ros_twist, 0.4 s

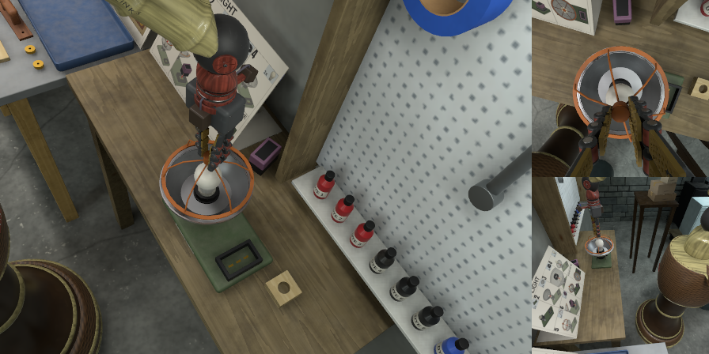R 632 -12 1160, 0 0 -100, 62 -78 0, 24. Base. Camera 514 -492 1896, 25 47 -85, 96 -22 15

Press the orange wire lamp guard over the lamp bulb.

twist: {linear: {x: -0.004, y: -0.001, z: -0.022}, angular: {x: 0.00, y: 0.00, z: 0.00}}
gripper: {position: 0.014}
cmd_vel: {linear: {x: 0.000, y: 0.000}, angular: {z: 0.000}}
